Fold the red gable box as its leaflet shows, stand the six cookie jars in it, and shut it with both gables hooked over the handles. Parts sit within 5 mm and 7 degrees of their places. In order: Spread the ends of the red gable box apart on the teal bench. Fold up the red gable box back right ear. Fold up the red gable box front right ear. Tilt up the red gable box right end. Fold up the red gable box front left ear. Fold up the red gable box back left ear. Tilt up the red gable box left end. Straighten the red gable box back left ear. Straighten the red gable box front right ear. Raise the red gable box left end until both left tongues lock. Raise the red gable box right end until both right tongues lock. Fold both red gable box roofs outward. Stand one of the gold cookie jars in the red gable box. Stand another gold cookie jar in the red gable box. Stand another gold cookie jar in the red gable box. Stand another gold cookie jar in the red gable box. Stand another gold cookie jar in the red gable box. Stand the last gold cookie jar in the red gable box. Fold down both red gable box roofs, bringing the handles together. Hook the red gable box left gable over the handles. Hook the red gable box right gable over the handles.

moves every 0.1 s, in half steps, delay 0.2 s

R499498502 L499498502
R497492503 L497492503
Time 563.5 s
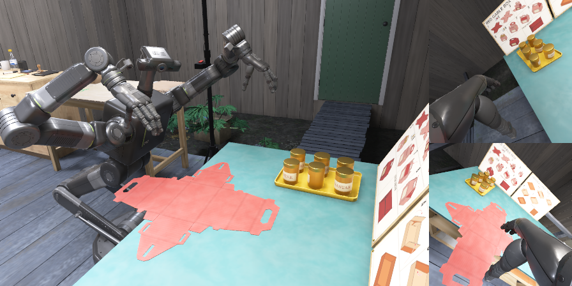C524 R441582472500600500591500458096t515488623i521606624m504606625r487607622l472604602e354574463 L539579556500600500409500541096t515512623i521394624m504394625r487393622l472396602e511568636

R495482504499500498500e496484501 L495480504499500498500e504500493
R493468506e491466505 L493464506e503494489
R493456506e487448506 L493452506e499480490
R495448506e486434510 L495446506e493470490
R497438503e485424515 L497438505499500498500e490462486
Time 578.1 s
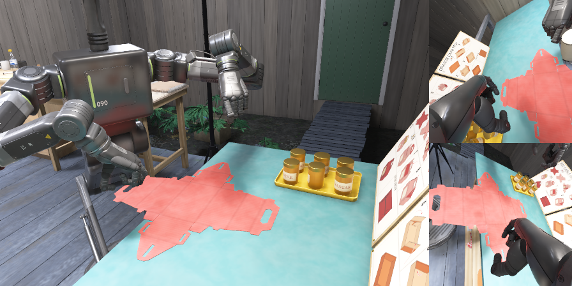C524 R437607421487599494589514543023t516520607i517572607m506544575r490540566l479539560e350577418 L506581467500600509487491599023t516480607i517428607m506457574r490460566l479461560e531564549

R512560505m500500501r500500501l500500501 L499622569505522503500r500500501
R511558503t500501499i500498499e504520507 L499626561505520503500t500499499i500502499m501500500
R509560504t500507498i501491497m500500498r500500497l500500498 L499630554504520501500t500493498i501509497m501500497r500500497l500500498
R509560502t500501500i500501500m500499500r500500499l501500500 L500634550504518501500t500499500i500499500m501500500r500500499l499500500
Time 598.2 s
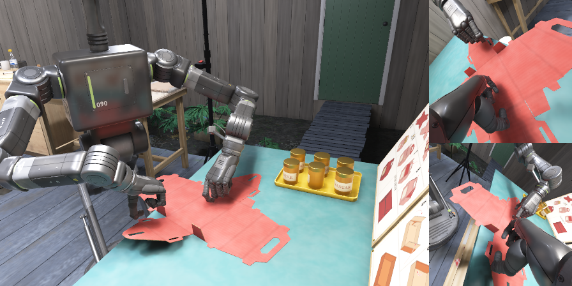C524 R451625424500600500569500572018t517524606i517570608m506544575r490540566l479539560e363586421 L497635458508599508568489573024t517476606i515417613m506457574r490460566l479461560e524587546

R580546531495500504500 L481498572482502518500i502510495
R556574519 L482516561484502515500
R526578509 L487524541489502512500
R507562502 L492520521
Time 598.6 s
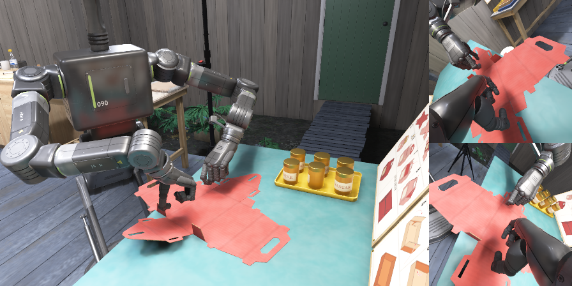C524 R468627429490599490568514572018t517524606i517570608m506544575r490540566l479539560e383582424 L494631471498600497569503572019t517477606i517428608m506457574r490460566l479461560e525582563

R500534500 L495512506
R498526501 L498508501
R496520499 L498508501
R494518500
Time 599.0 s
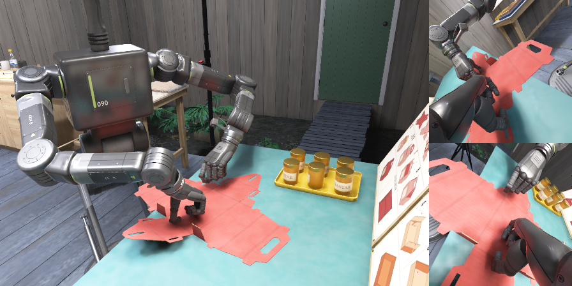C524 R472638430490599490568514572018t517524606i517570608m506544575r490540566l479539560e387587428 L492635476493599492569511571018t517476606i517430607m506457574r490460566l479461560e525582570

R493516498i499503504
Ri499504505
Ri499505505
Ri499506506 L498500499
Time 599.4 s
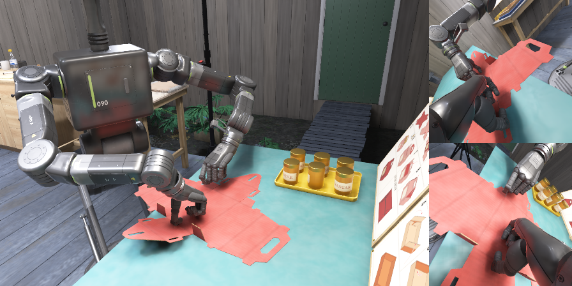C524 R473639431492599491569512572017t517524606i518567604m506544575r490540566l479539560e387588429 L492636476493599492569511571018t517476606i517430607m506457574r490460566l479461560e524582570

Ri498507506 L498504499
Ri498507506 L498510499
Ri498508506 L498514499
Ri498508506 L497518497
Ri498509506 L496512495
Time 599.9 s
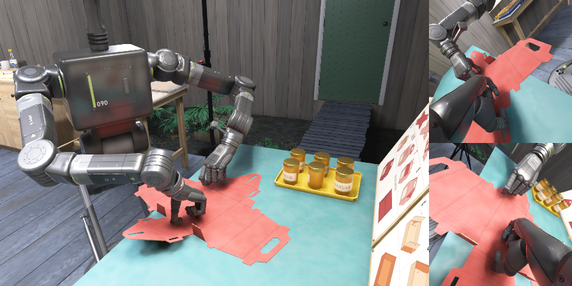C524 R472639431492599491569512572017t517524606i517567606m506544575r490540566l479539560e387588429 L492637476493599492569511571018t517476606i517430607m506457574r490460566l479461560e524583570

L493506491
Ri498510506 L491502490
L488502489
Ri498511506 L491496490
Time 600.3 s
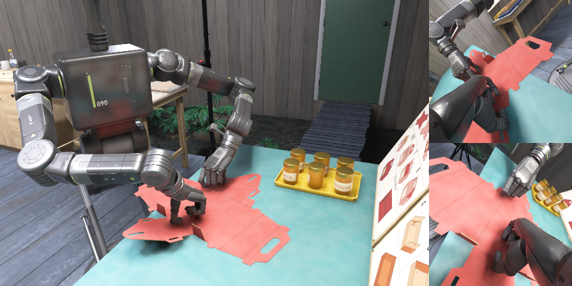C524 R472639431493599491569512572017t517524606i517568606m506544575r490540566l479539560e387588429 L491639475493599492569510571019t517477606i517430607m506457574r490460566l479461560e524584569

L491490492t500496500
Ri498512507 L491482492
Ri497513507 L491476490t500494499
L488474487
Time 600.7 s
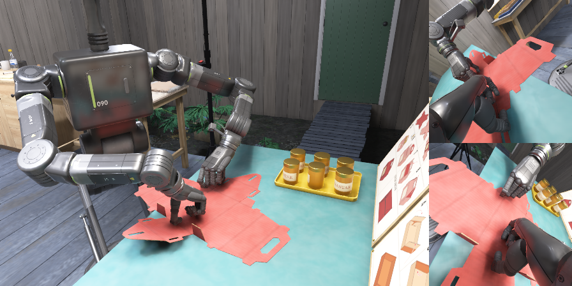C524 R472639431493599491569512572017t517524606i517568607m506544575r490540566l479539560e387588429 L491638474493600493569510572022t517480608i517430607m506457574r490460566l479461560e524584568

Ri497514506 L485476485t500493498
L482478482t500492497
Ri497514506 L479482479t500491497
L477488478t500491498
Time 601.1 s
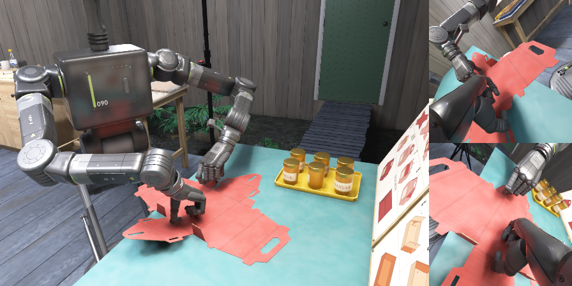C524 R472638431493599491569512572017t517524606i517568608m506544575r490540566l479539560e386588429 L490634473493600493569510572022t517480608i517430607m506457574r490460566l479461560e524583567

R496522499i497515505 L479494477t500493498
L480498481
L482500480t500500501
L484500482t500502502
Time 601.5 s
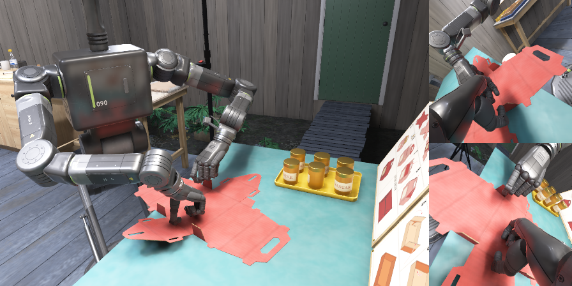C524 R472638431493599491569511572018t517524606i517569608m506544575r490540566l479539560e386588429 L486631470493599492569510571013t517471603i517430607m506457574r490460566l479461560e524584564

L484502482t500503503
L487512483t500504503
Ri497514505 L485522484t500504502
L488528487t500504502
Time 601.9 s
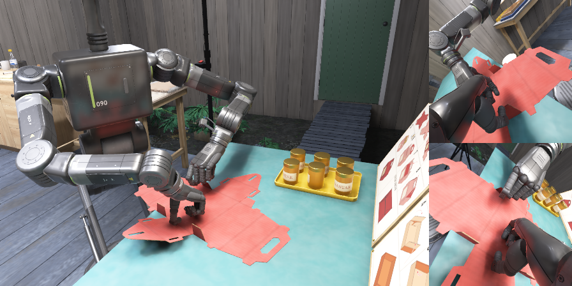C524 R472638430493599491569511572018t517524606i517570608m506544575r490540566l479539560e386588429 L482631466493599493569510571014t517472605i517430607m506457574r490460566l479461560e524587560

L488526487
L490524488t500502500
Ri497515506 L493520490
L496514495
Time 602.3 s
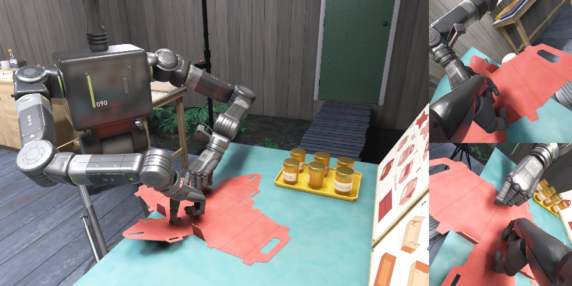C524 R472638430493599491569511572018t517524606i517570607m506544575r490540566l479539560e386588429 L480636464493599493569510571018t517476608i517430607m506457574r490460566l479461560e522590557

L499504498
L503486503
L506462507t501500501
L513440511e518466512
